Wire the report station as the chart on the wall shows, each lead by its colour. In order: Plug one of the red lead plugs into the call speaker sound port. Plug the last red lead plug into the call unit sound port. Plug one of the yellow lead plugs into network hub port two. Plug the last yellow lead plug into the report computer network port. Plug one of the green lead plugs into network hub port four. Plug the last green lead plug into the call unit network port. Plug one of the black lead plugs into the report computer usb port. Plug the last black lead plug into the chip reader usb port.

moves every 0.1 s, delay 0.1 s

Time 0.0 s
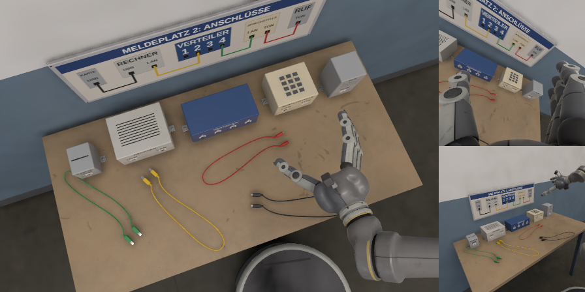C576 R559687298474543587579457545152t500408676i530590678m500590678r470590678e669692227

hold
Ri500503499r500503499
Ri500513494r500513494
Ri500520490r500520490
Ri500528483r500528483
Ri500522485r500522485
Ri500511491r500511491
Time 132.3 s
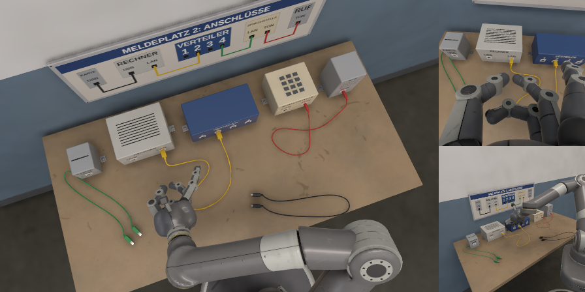C576 R466742278475565572594500533004t500483676i530598676m500511678r470475619e579673239

B500500519
B500500534
R499500499 B500500548
B500500558
R499499499 B500500566
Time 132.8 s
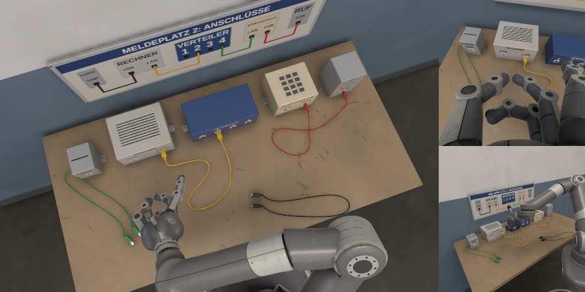C576 R453742267466565568590500544004t500483676i530598676m500511678r470475619e572673241

B500500570
B500500571
R500500500 B500500567
B500500560
B500500550
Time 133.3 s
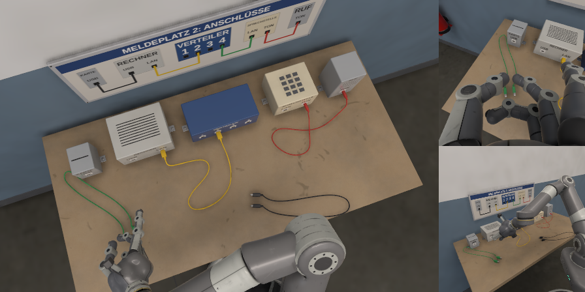C576 R430742237450565558576500566004t500483676i530598676m500511678r470475619e551673242

B500500538
R501500501 B500500523
B502500508
R501500502 B512500500
B528500499
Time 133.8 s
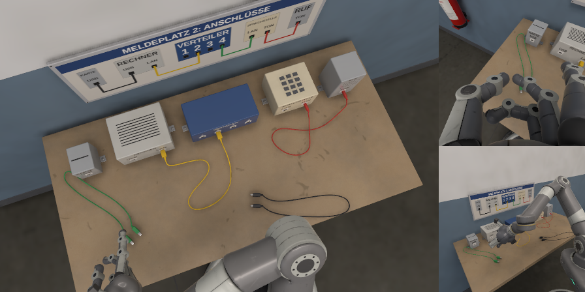C576 R423742225445565553569500573004t500483676i530598676m500511678r470475619e541673241

B541500500
B544500500
B538500500
B525500500
B510500498
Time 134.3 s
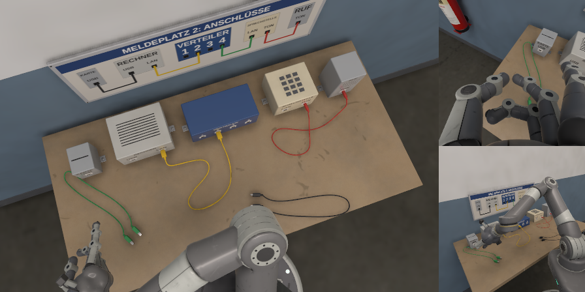C576 R404742230445565552569500573004t500483676i530598676m500511678r470475619e523673246

B501500491
B499500479
B499500467
B500500457
R501500501 B500500447
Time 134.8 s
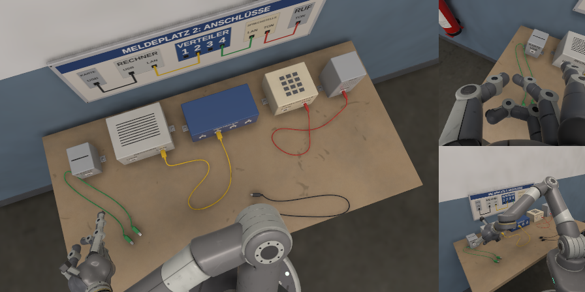C576 R407742240449565556574500567004t500483676i530598676m500511678r470475619e525673247

B500500438
B500500431
R501499500 B500500427
B500500425
B500500423
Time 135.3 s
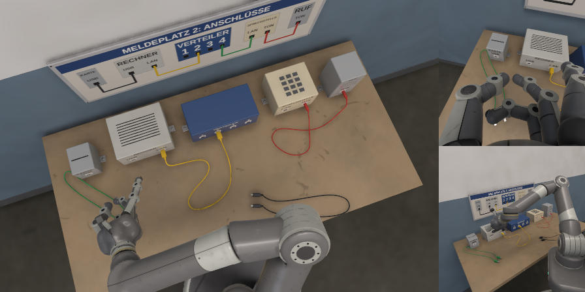C576 R429742270464565567588500547004t500483676i530598676m500511678r470475619e545673247

R500500500 B500500423
B500500426
R500500500 B500500432
B500500439
B500500446
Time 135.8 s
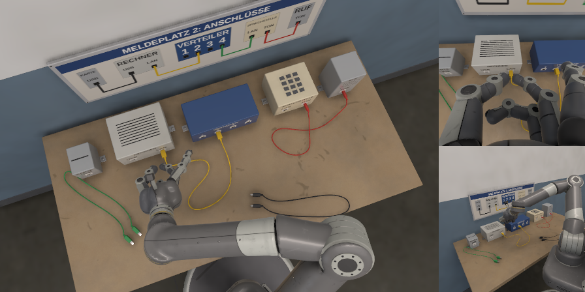C576 R461742295484565574598500521004t500483676i530598676m500511678r470475619e566673241

B500500456
R499500499 B500500467
B500500478
B500500490
R499500500
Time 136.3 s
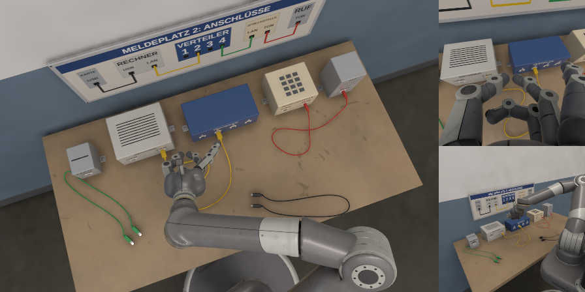C576 R478742303494565576600500508004t500483676i530598676m500511678r470475619e577673236

hold
hold
hold
Rt500492500i500497501m500493496
Rt500485500i500500499m500491495
Rt500485500i500488505m500492495
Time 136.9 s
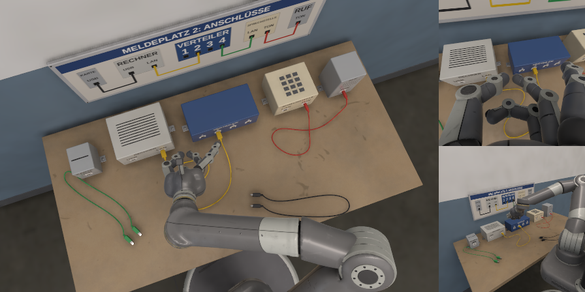C576 R478742303494565576600500508004t500482676i530597676m500510677r470475619e577673236

Rt500483500i500484506m500494495
Rt500485500i500484506m500495496
Ri500483505m500496497
Ri500483504
Ri500483503m500499499
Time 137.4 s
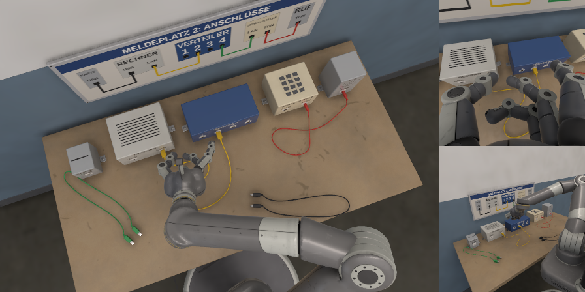C576 R478742303494565576600500508016t500460676i530578683m500499670r470475619e577673236

Ri500483503
Ri500484502
Ri500487501
hold
R500500500500500499500i500495499
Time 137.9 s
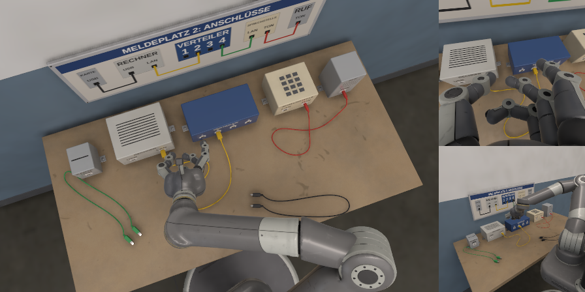C576 R478742303494565576600500508017t500458676i530553687m500498669r470475619e577673236

R498499499501499495500i500496499
R495499498502497490500i500496499
R492499497502495486500i500495499
R490498497502494484500i500495499
R490498497502495482500i500495498
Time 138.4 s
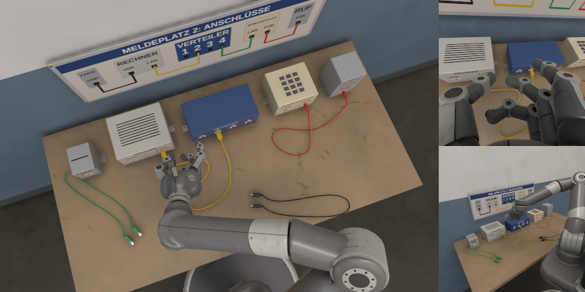C576 R476741302500563577598486512017t500458676i530545685m500498669r470475619e570667235

R490498496502495482500i500496498
R490498496502495482500i500496498
R491498496501495482500i500495498
R490500496501494482500i500495498
R490501496500494482500i500495498
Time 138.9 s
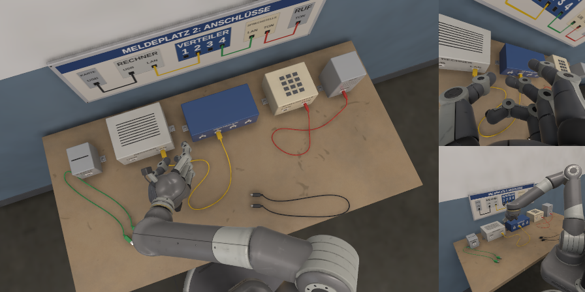C576 R472740301511559580588457519017t500458676i530539683m500498669r470475619e550656231

R490502495499495482500i500495498
R490503494498495482500i500495498
R490503495498494482500i500495497
R490503495497493483500i500497498
R490502495496493483500
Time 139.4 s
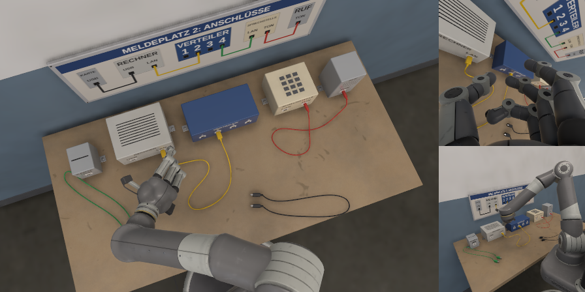C576 R467741298522553582565430528017t500458676i530531680m500498669r470475619e532651229

R491503495495494483500
R490504494494494483500e482503505
R490504494494493483500
R491504494494493484500
R490504494494493484500
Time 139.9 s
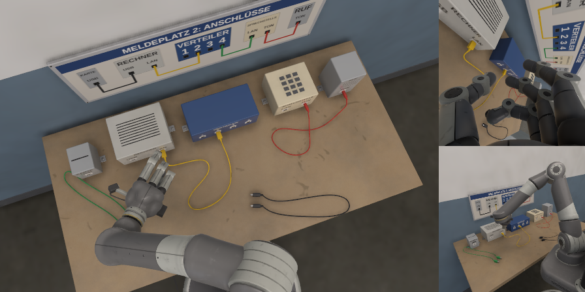C576 R461743295530551580531415543017t500458676i530528678m500498669r470475619e521652230

R490505493493493484500
R490505493493493484500
R491505493493493484500
R491505493492493484500
R490505493491494485500
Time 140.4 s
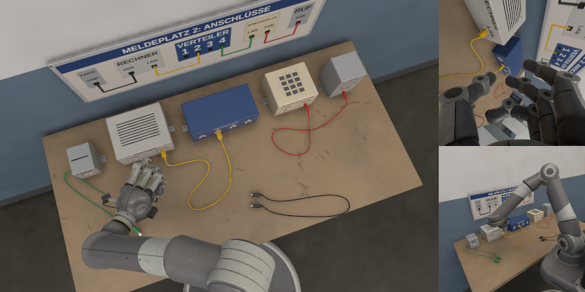C576 R456746291535551578498417555017t500458676i530528678m500498669r470475619e512653231

R490505493491494485500e486506505
R490505493492493485500e486506505
R491506492491493485500
R490506491491493485500
R490506492491493485500
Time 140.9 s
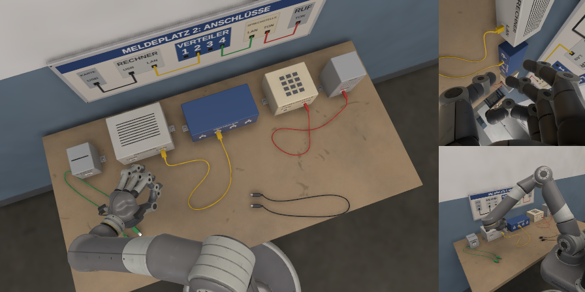C576 R451749287541553575467432566017t500458676i530529678m500498669r470475619e503656232

R490506492491493486500
R490506492490493486500
R490506491490493486500
R490507491490493486500
R490506491489493486500e486508502
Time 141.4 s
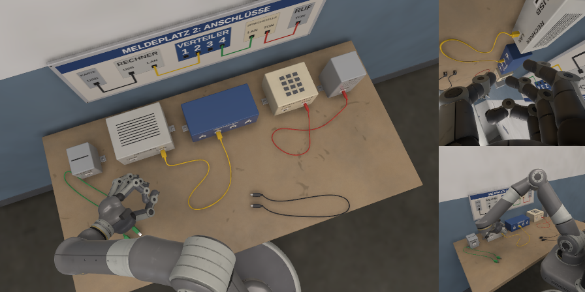C576 R445753282546554571442457569017t500458676i530529678m500498669r470475619e495659232

R491506491489493486500e486508503
R490507490489493486500
R490507490489493486500
R490508490489493487500
R490507491489493487500
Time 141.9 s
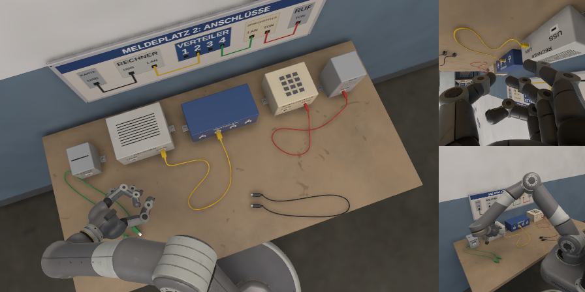C576 R440756276551555566425490566017t500458676i530529678m500498669r470475619e486663232

R490507491488494487500
R490507490488494487500
R490507490488493488500
R491508489488493488500e486510500
R491508489488493488500e486511500
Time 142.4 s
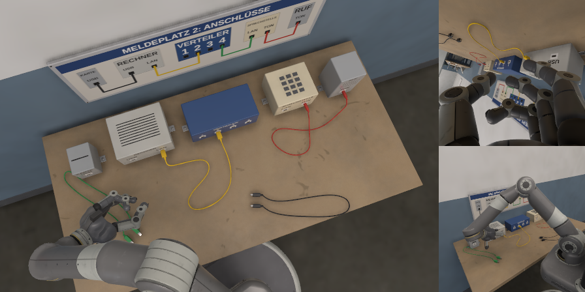C576 R434760271557555561419523554017t500458676i530529678m500498669r470475619e477667230

R490508489487493488500
R490508489487493488500
R490508489487494488500
R490508489486494488500
R490508489487494489500
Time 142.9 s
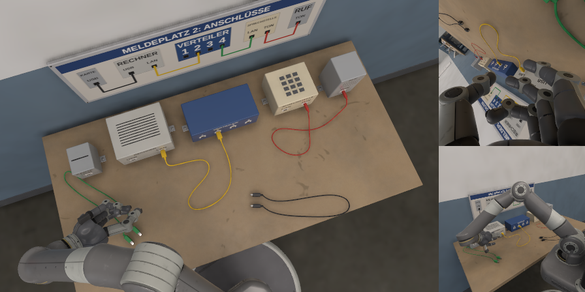C576 R429765265562555555423553534017t500458676i530529678m500498669r470475619e469673229

R490509489486493489500
R490509489486493489500
R490509489486494490500e487513497
R490509488486494490500e487513497
R490509488485493490500e486513495
